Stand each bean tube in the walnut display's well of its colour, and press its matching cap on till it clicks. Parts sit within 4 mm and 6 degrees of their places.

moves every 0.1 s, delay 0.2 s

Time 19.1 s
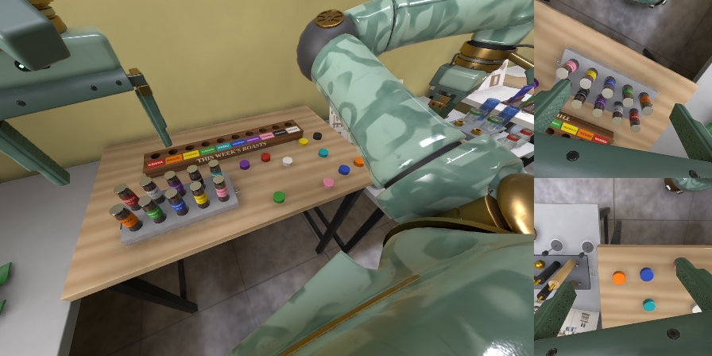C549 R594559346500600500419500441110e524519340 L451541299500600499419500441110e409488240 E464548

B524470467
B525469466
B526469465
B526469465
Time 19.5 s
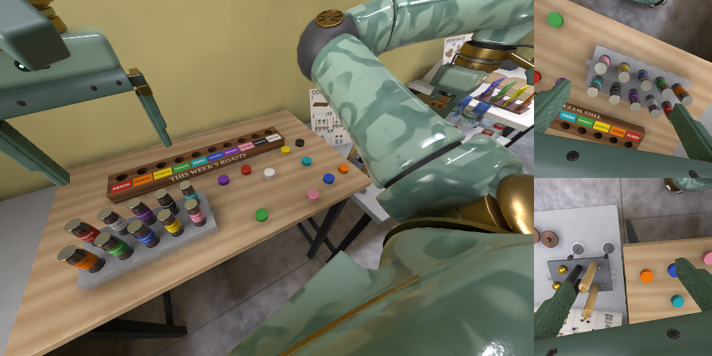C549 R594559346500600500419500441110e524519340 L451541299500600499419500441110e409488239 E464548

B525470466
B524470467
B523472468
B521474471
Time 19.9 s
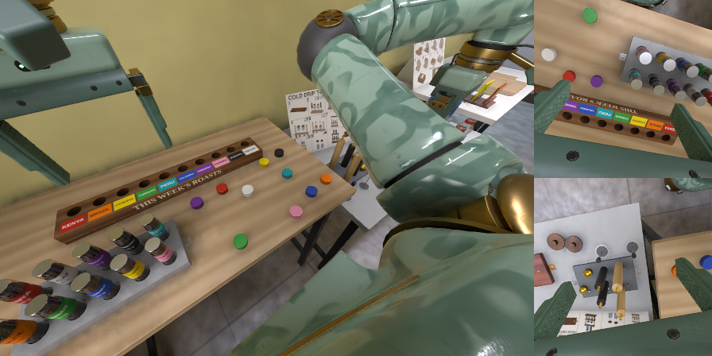C549 R594559346500600500419500441110e524519340 L451541299500600499419500441110e409488239 E464548

B519477474
B517480477
B515483481
B511487485
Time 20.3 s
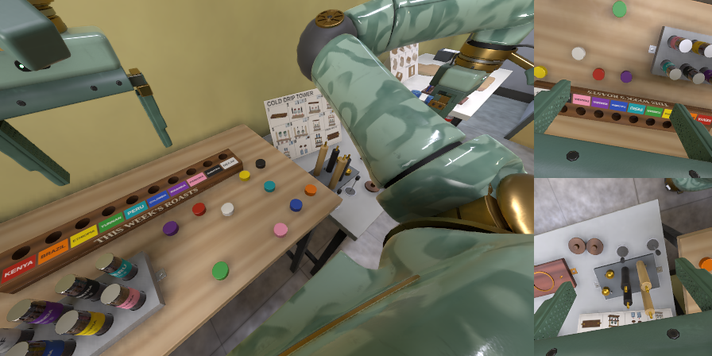C549 R594559346500600500419500441110e524519340 L451541299500600499419500441110e409488239 E464548

B508491490
B504495494
hold
hold
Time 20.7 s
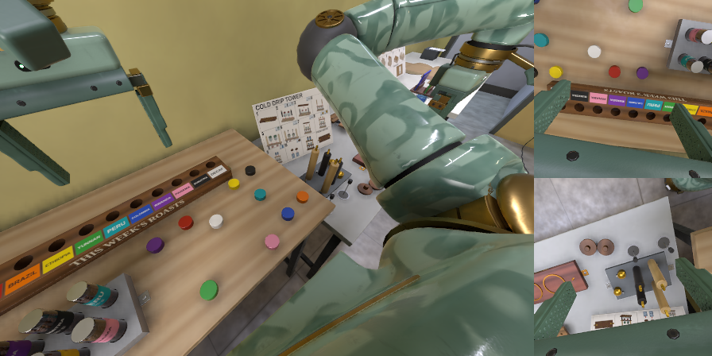C549 R594559346500600500419500441110e524519339 L451541299500600499419500441110e409488239 E464548

hold
hold
hold
E507501
E530506
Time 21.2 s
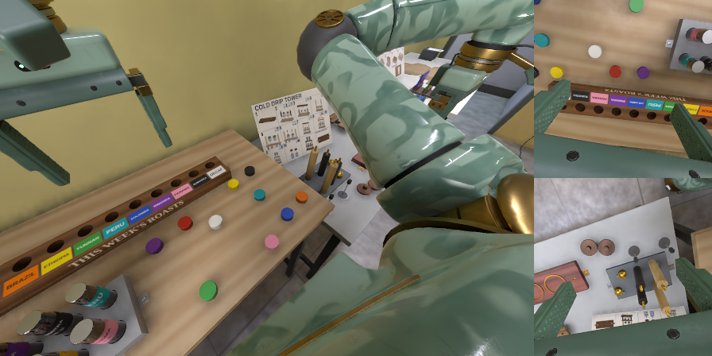C549 R594559346500600500419500441110e524519340 L451541299500600499419500441110e409488239 E464548

E562513
E594520
E611523
E609523
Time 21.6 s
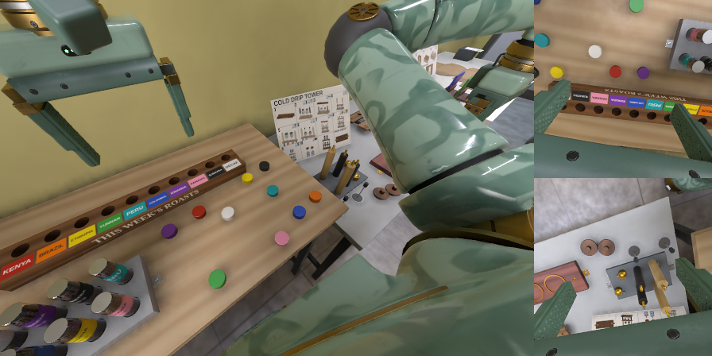C551 R615558325500600500409500458110e545518333 L465540308500600499409500458110e412488258 E475551

E587518
hold
hold
hold
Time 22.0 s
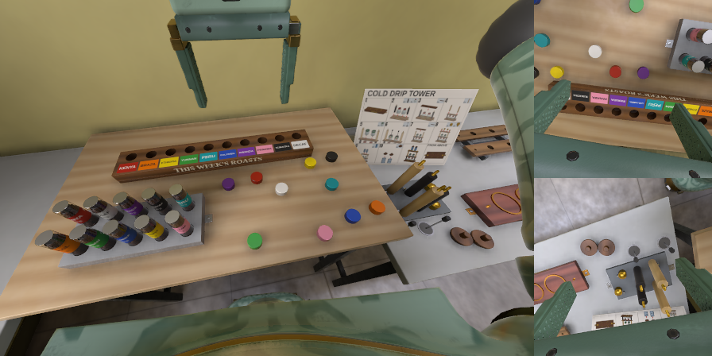C556 R641557274500600500400500497110e580517309 L496539317500600499400500497110e428486292 E498556

hold
hold
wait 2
L491504501501502500460
L480509502503505499460
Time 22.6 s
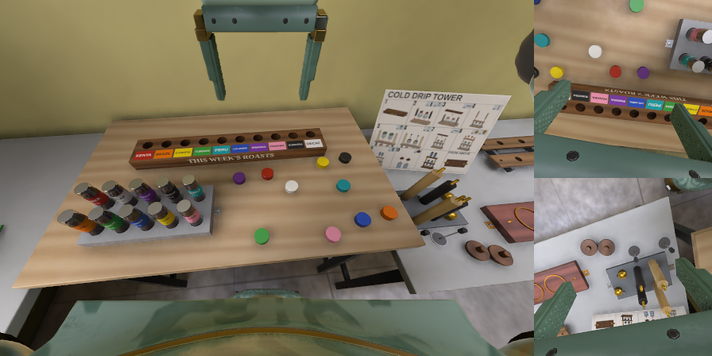C556 R642557270500600500400500500110e582517307 L499539317500600499400500500110e430486294 E500556

L466514504505508498460
L457519506506510498480
L453521506506511498500
L452522505506512498500
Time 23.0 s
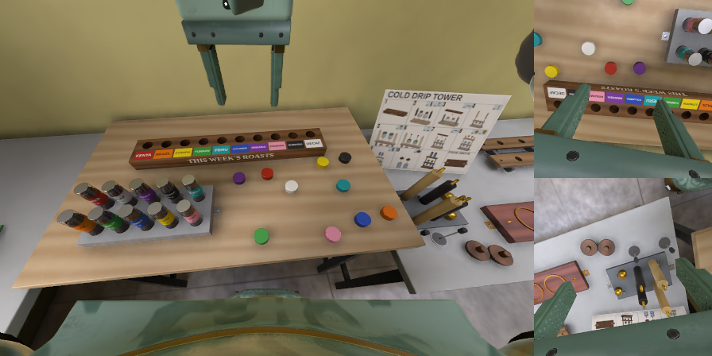C556 R642557270500600500400500500110e582517307 L489544318502600504400502508049e415492294 E500556

L452521504506512497500
L452521503506511498500
L452521502506511498500
L452522501506512498500
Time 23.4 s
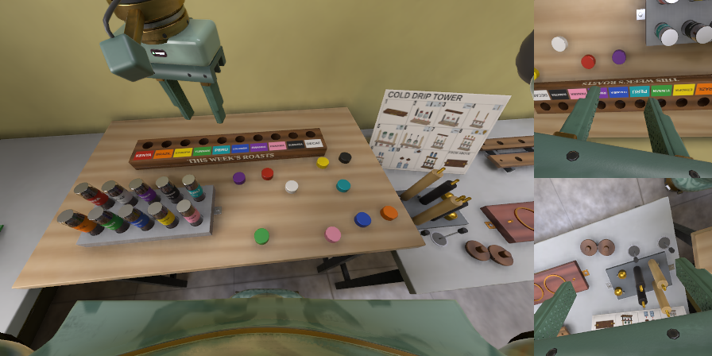C556 R642557270500600500400500500110e582517307 L468553321508599513403504526049e392505289 E500556

L452522500506512498500
L453521498506511498500
L453521496507511498500
L453521494507511498500
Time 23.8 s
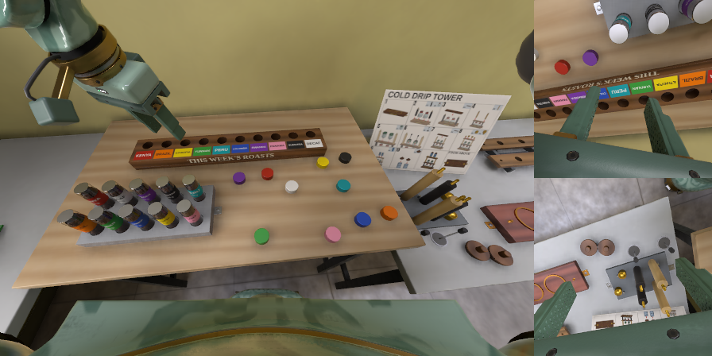C556 R642557270500600500400500500110e582517307 L448563321514597520410505542049e374521274 E500556

L454521491506511498500
L455521487506512498500
L458521481507512498500
L463520477507511498500
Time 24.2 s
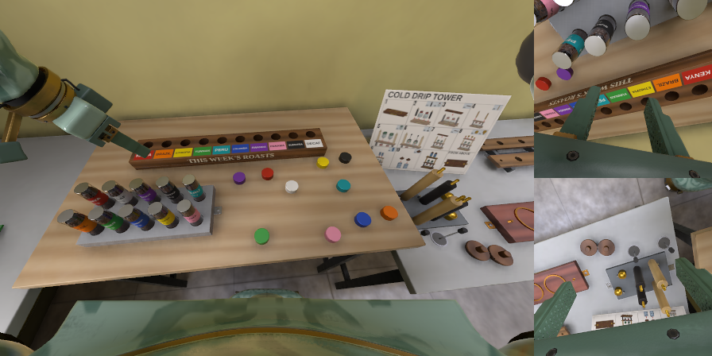C556 R642557270500600500400500500110e582517307 L428572318522594526418503557049e363532251 E500556

L473516477505509498500
L483511481503506499500
L493506489501503500500
hold
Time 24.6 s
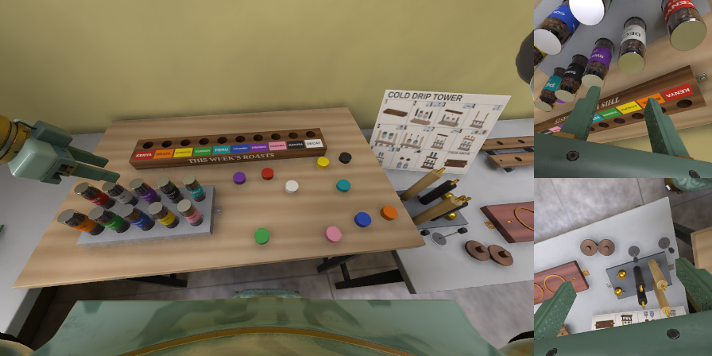C556 R642557270500600500400500500110e582517307 L414579309529591530427501569049e361536229 E500556

hold
hold
R501491492493501498460
R503480483485502496460
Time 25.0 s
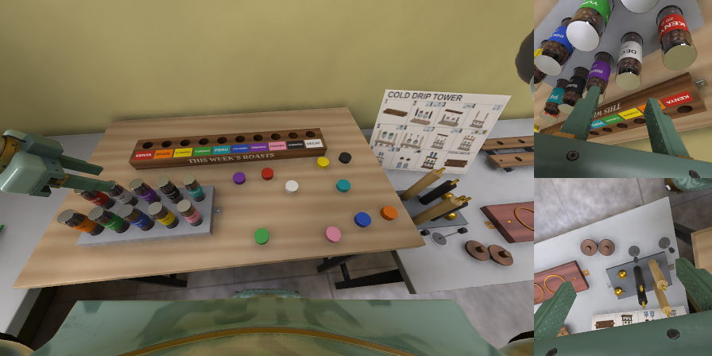C556 R642557270500600500400500500110e582517307 L413580308530591530428500570049e361537227 E500556

R502467477477504493460
R500456474471505491481
R495447477467506489500
R490441483465508487500
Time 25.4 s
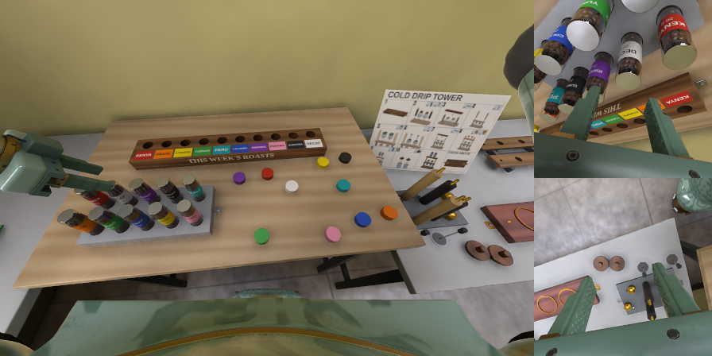C556 R642547263507597475400508503053e579521309 L413580308530591530428500570049e361537228 E500556

R482440491465509486500
R476440498466509485500
R469442507468509484500
R464445513469509483500
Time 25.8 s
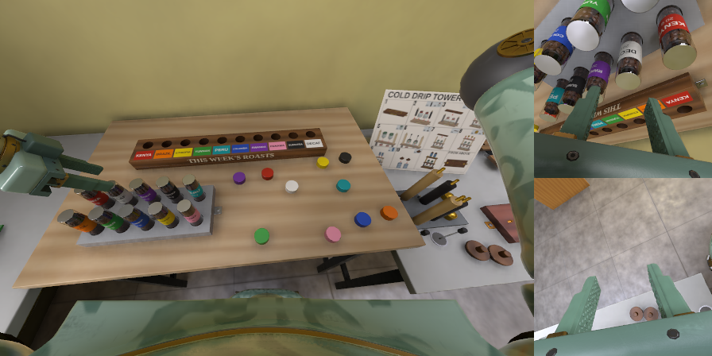C556 R637522257518571431404529505053e574532311 L413580308529591530428500570049e361537228 E500556

R457450519469509483500
R451455523470510482500
R446461527472510481500
R442468529473510481500e486534495
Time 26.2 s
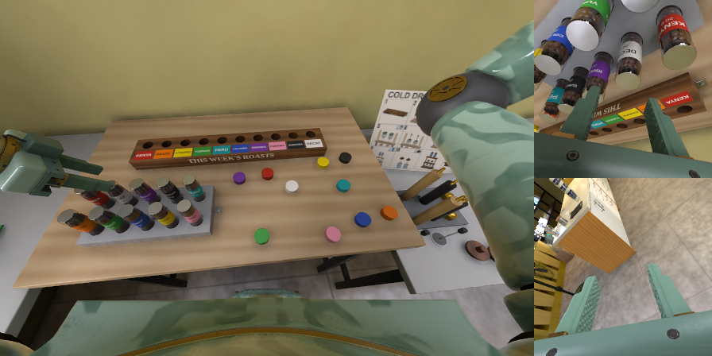C556 R621500264520528406415553498053e568545311 L413580308529591530428500570049e361537228 E500556

R437475531474511482500
R433481531474512482500
R430488529475512482500
R428493527476513482500
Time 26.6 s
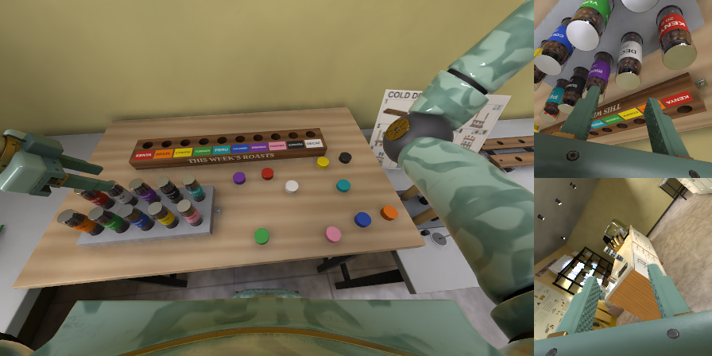C556 R595487276508487401431571485053e563560309 L413580308530591530428500570049e362537227 E500556

R427496525476515482500e498534484
R428497524476517483500
R431497522477519485500
R436496522477520486500
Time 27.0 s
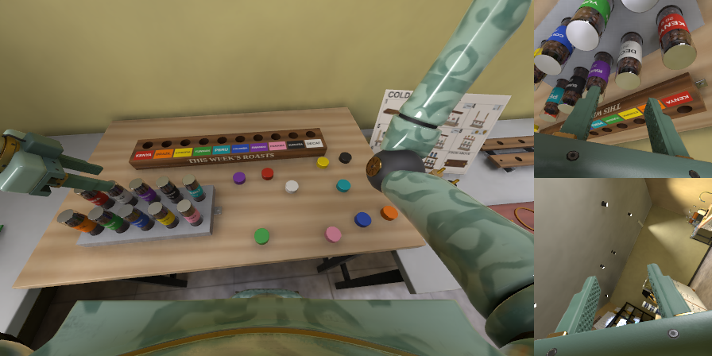C556 R565484288483454413447579469053e561574302 L413580308530591530428500570049e361537227 E500556

R442494523477521487500e511520487
R448493525477522486500e514515489
R454495529476523486500
R459498531475523485500
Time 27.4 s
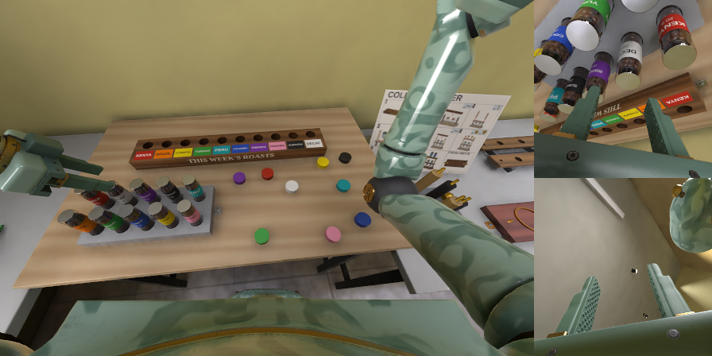C556 R539482298451436441452576457053e565583297 L413580308530591530428500570049e361537227 E500556

R464504533475522484500
R468511535475520484500
R473520535474519483500e556484491
R477528533474518481500e562473490
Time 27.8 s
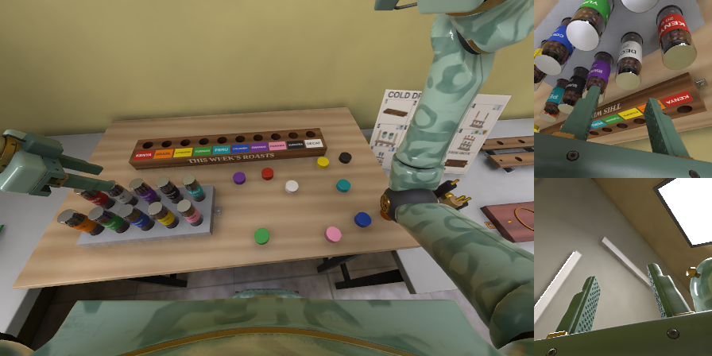C556 R521483311424437485453569445053e581583293 L413580308530591530428500570049e361537228 E500556

R481536529474516480500e560465489
R485542526475515479500e547465491
R489549523475514478500
R493555520474513478500
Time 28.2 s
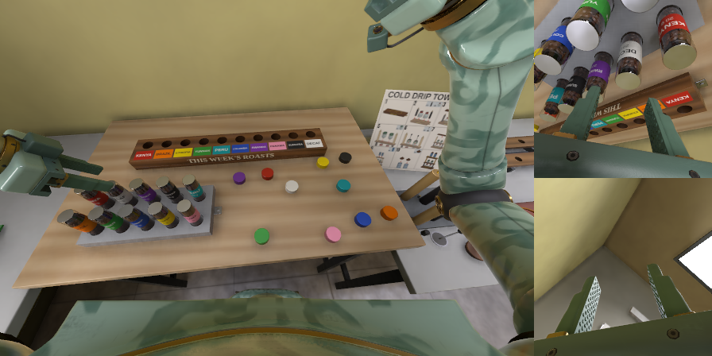C556 R511496325411462524456559432053e603571290 L413580308530591530428500570049e361537228 E500556

R497559515474512477500
R500561509475510477500e514478500
R504563505476509476500e512477500
R506565501476508476500e508479502
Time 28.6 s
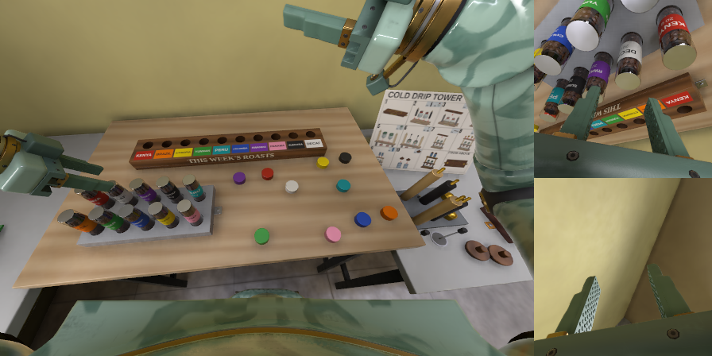C556 R508520333412504547460545420053e610563288 L413581308530591530428500570049e361537228 E500556

R508566497477507476500e504481504
R511566494477507475500
R513565491477506475500
R513565489477506475500
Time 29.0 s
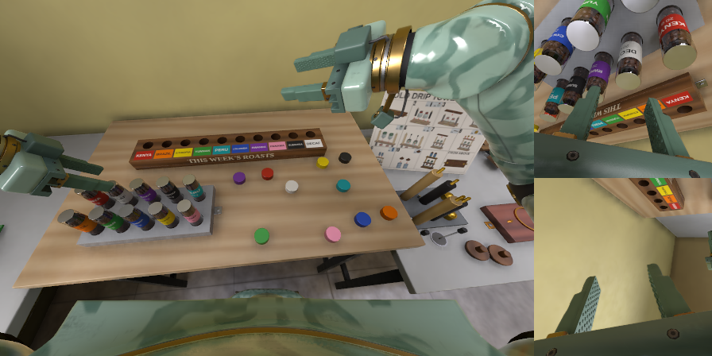C556 R511548333427549547463529412053e612556290 L413580308530591530428500570049e361537228 E500556

R512566488478506476500
R511566486479505476500
R508565484480504477500
R504561484482504479500
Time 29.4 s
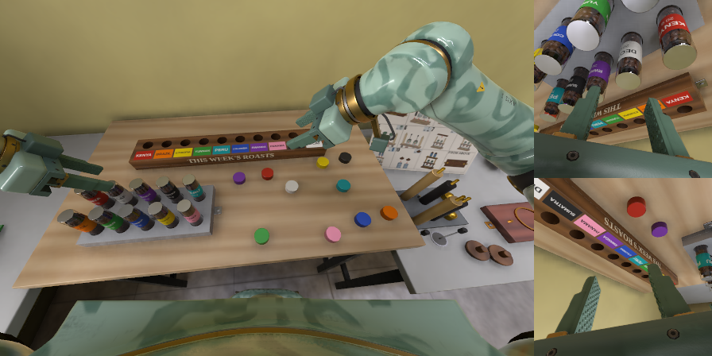C556 R516576328454584530462512408053e607554295 L413580308529591530428500570049e361537228 E500556

R500550485486503483500e476503514
R498536488490502488500
R499518493495501494500
R499506497
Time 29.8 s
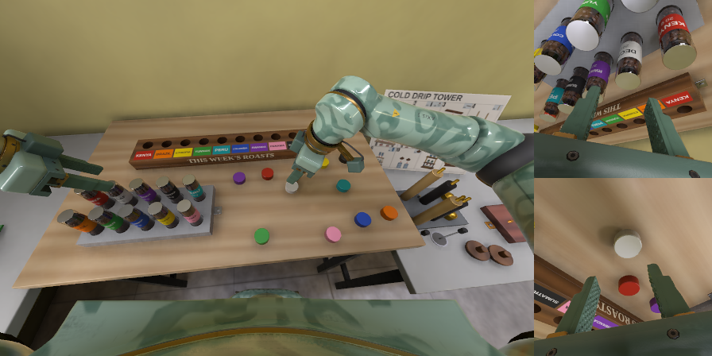C556 R518600322481598510459501409053e598556300 L413581308529591530428500570049e362537227 E500556

hold
R500499500
hold
hold
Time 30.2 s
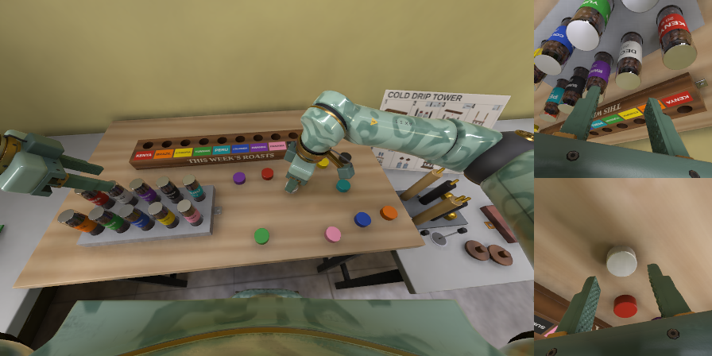C556 R517603321484598507459500409053e597556301 L413581308530591530428500570049e361537228 E500556

hold
hold
R500499500
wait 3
R500506499 L499511500
R501513499 L499522501
R501516499 L499527501
R500515500 L500525501
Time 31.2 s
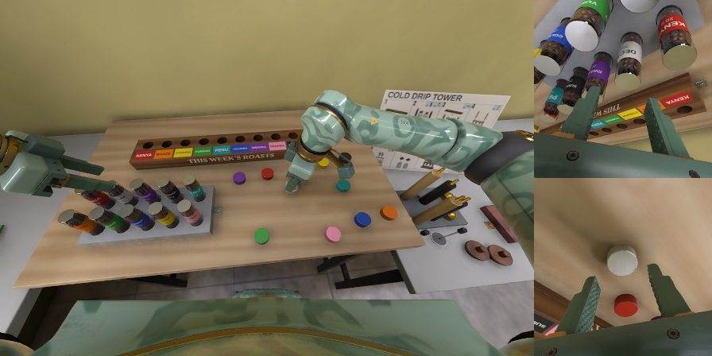C556 R517605321484598507459500409053e597558300 L412584308530591530428500570049e361537228 E500556

R500512500 L500519500
R500508499 L500512500
L500506499
R500501499
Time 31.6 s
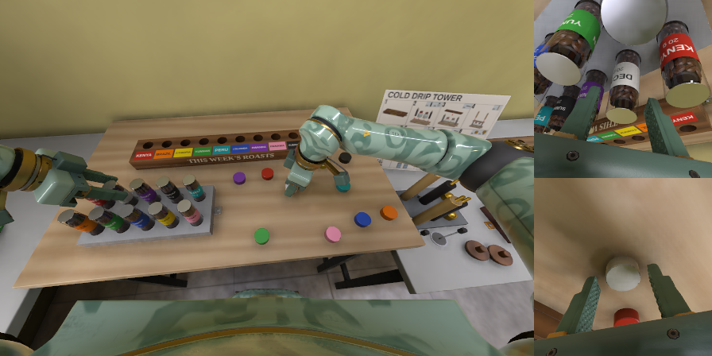C556 R517611321484598507459500409053e597561299 L412593308530591530428500570049e361537228 E500556

hold
R500500500500500499474 L500499500501500500471
hold
hold
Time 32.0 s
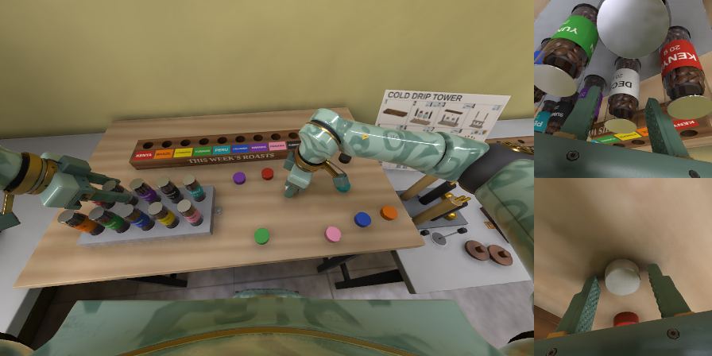C556 R517611321484598507459500409053e596561299 L412595308530591530428500570049e361537228 E500556

hold
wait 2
R503496500500500501500 L500488499
R506492501 L501476500e500502501
R511488502501500502500 L504468505e499501509
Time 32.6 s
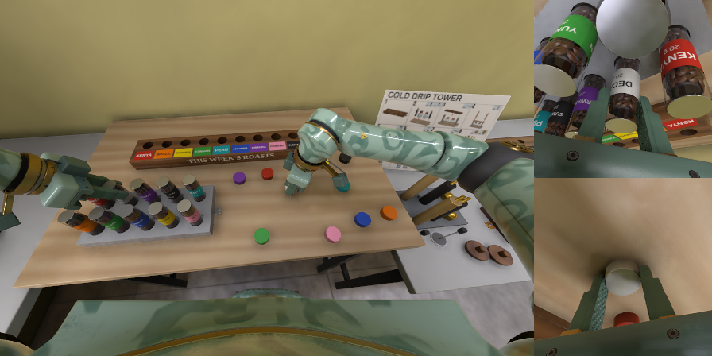C556 R518611321485599507459500409036e597560299 L412594308530591530428500570029e362537227 E500556

R516485504502500502500 L508468513e499498520
R520482505502500503500 L517477524
R522481505501500503500 L527489532
R523480506501500504500 L536497536
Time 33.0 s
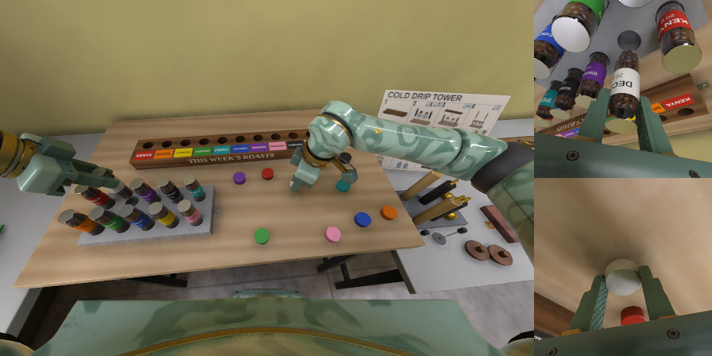C556 R523606323482598509459501409036e604557296 L415581312529591531428500570029e361536236 E500556

R524480507501500504500 L542499535500500500500
R524479506502500504500 L547500532
R523479506502500503500 L549500530
R523479506501500503500 L550501528
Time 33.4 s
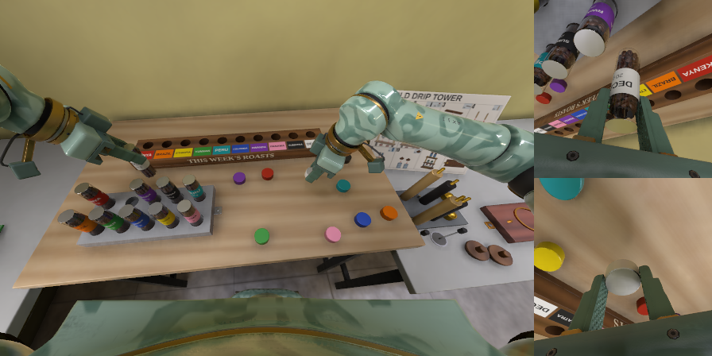C556 R533597325476596511459500409036e613553289 L431580327529591530429500570029e366533260 E500556

R524479506501500504500 L551501526
R524479505502500504500 L552501525
R523480505502500504500 L552501523
R520482505501500503500 L552501522e541493542
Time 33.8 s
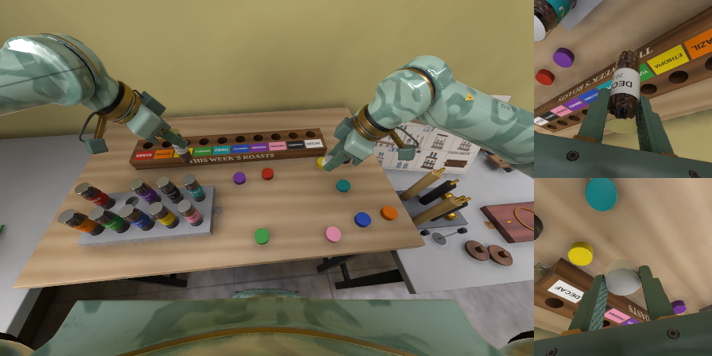C556 R543588328471595513459500409036e621549282 L452581338529591530429500570029e378531283 E500556

R518484504501500502500 L552501522
R514488503501501502500 L553500522
R509491502 L554501520
R504496501 L554501519
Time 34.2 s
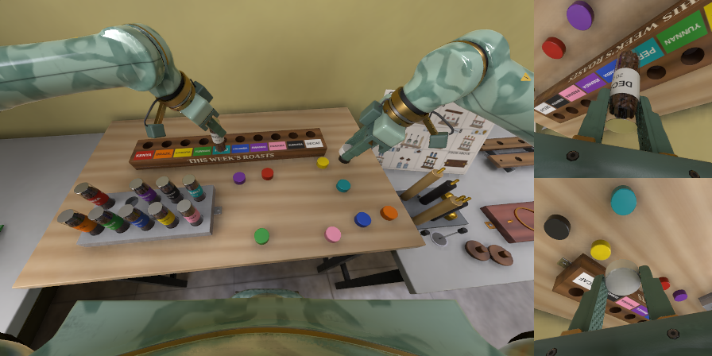C556 R551581330467593515459500409036e625546277 L474581348529591530428500570029e396529299 E500556

L554501520
L554501519
L554501518
R500499499 L554501518501500500500
